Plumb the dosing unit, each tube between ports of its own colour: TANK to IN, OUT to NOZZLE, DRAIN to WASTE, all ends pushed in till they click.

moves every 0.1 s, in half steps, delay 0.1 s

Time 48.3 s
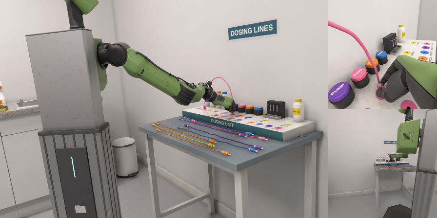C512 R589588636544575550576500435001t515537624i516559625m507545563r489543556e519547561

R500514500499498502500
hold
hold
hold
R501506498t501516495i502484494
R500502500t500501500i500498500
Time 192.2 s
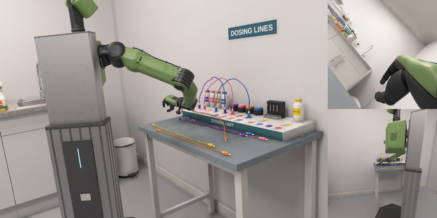C512 R493583672463562569445425537011t515528624i515566626m507543574r490540566e518533572

R499500499
hold
R500498500
B499500506
B496500515
B494500527
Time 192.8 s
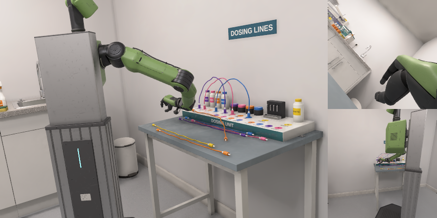C512 R491583673461562568445425537011t515528624i515566626m507543574r490540566e518533573

R497498500 B491500538
R497498500500500500500 B489499549
B486499559
B485499566
B484499571
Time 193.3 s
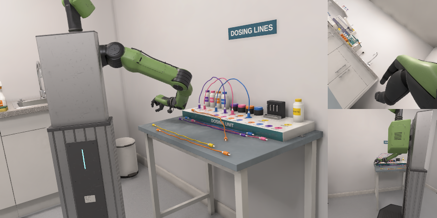C512 R472583682449562560440425526011t515528624i515566626m507543574r490540566e517533588

B482499577
R497500499 B481499581
R497498499 B480498584
B481498585
B481498583
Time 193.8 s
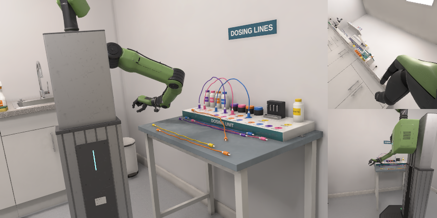C512 R438583688434562543435425508011t515528624i515566626m507543574r490540566e509533612

B482498580
B482498576
B484499570
B485499562
R502500500 B487499555
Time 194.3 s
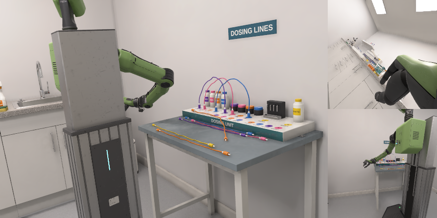C512 R408583685425562525435425490011t515528624i515566626m507543574r490540566e496533630

B489499547
B492499536
R500500500 B494499525
B497499513
R502502500 B496500501
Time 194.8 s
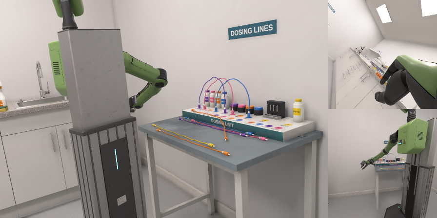C512 R395583682423562515436425483011t515528624i515566626m507543574r490540566e489533637

B488500488
R502500500 B473500475
B459501461
R508496495 B447502449
B439503441
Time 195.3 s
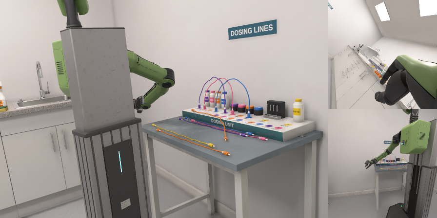C512 R418583672425562523435425489011t515528624i515566626m507543574r490540566e507533619

B435503439
B436504440
B440503444
B447503451
B458502461
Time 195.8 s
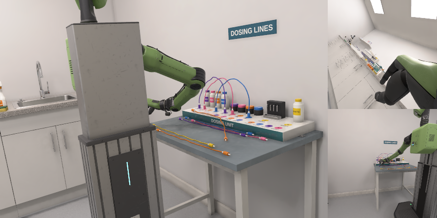C512 R464583644430561537434425502011t515528624i515566626m507543574r490540566e539533574

B471501472
B486501488
R493502504 B497501493
R493502506 B501501487
B501501473
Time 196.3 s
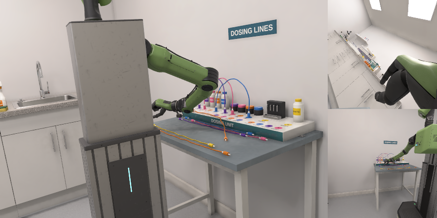C512 R475583636433562542434425506011t515528624i515566626m507543574r490540566e547533561

R505498497 B500501459
B500501448
R502500499 B500501438
B500501430
R500500500 B500501424
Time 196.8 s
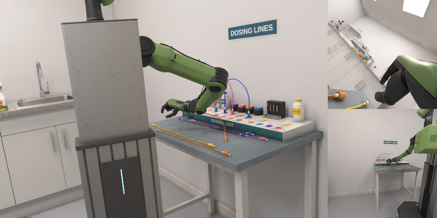C512 R500583627443562554437425519011t515528624i515566626m507543574r490540566e555533540

R501500497 B500501421
B500501418
B500501418
B500501421
B500501427
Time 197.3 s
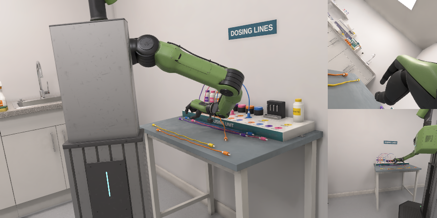C512 R532583605460562568445425536011t515528624i515566626m507543574r490540566e560533506

B500501434
B500501443
B501501453
B501501465
R498500503 B501501478
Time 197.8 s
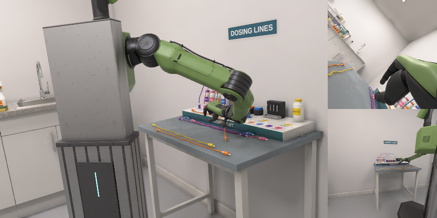C512 R549583586474562574453425546011t515528624i515566626m507543574r490540566e558533483

B500501490
R496498502
R499498502
hold
hold
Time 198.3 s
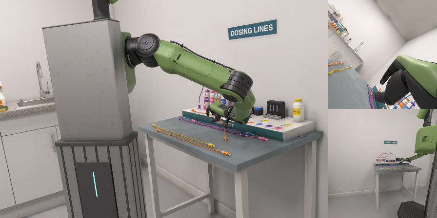C512 R550583585475562575453425547011t515528624i515566626m507543574r490540566e558533481

hold
R497500518500510507500 B500500500
R496502536497520515500
R492504559496532526500
R489504573495540534500
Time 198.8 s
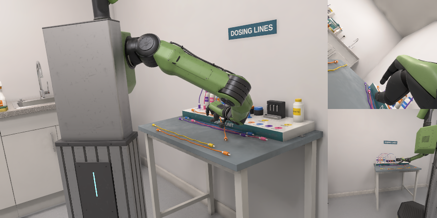C512 R550583591478561576467422553011t515528624i515566626m507543574r490540566e554539482

R487504582494546538500
R489502583493546540500
R490502585493546540500
R491502587493546540500
R491502590491546540500
